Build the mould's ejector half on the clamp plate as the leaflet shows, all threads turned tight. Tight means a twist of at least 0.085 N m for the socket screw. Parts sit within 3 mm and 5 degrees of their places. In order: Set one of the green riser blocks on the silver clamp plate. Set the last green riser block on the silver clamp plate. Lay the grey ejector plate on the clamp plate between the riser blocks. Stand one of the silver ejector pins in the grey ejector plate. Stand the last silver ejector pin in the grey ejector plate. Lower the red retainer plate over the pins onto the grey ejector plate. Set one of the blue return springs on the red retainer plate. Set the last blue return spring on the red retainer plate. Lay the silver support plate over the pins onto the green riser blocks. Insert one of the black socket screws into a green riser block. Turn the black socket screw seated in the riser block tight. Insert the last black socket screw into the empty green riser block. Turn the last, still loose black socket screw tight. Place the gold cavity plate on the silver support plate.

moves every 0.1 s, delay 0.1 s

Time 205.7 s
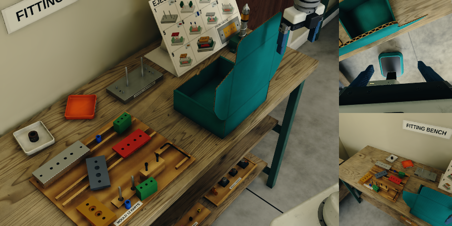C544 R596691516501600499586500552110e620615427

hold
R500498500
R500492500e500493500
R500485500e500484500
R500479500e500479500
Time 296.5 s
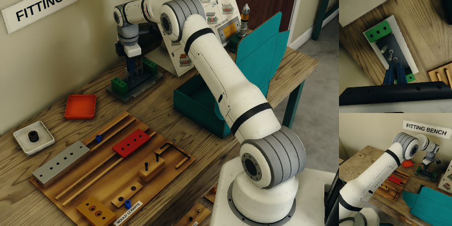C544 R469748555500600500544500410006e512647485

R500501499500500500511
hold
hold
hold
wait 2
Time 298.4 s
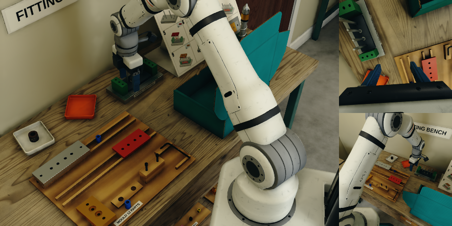C544 R471735517500600500560500420072e515613461

R503510450500493500500
R503511450499493500500
R503511451499493500500
R503511455500494500500
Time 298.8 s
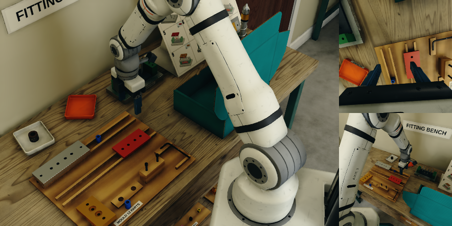C544 R473739495500600500568500427072e514607452

R502508463500495500500
R502505475499496500500
R501503488
hold
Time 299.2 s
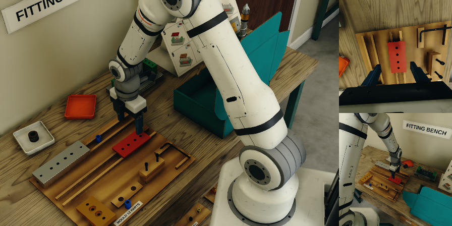C544 R474743481500600500573500432072e513605447

hold
hold
hold
R500512500
R500525499
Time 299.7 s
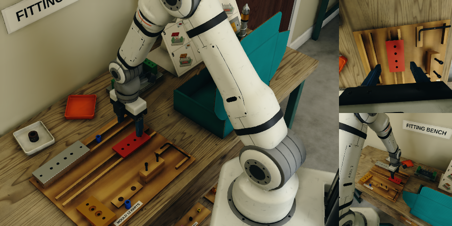C544 R474743480500600500573500432072e512607448

R500532499
R500532499
R501526499
R500518500
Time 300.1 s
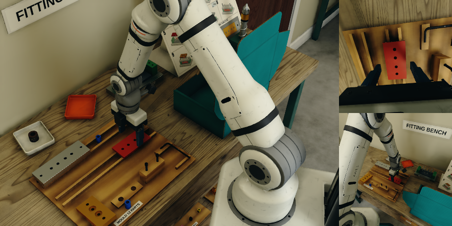C544 R474757480500600500573500432072e505615453

R500508500
hold
hold
R500500500500500500460
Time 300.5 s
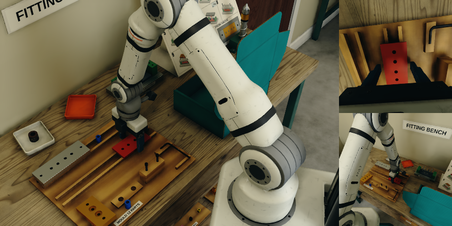C544 R474760480500600500573500432072e504616454

R500500500500500500460
R500500500500500500460
R500500500500500500460
R500500500500500500490
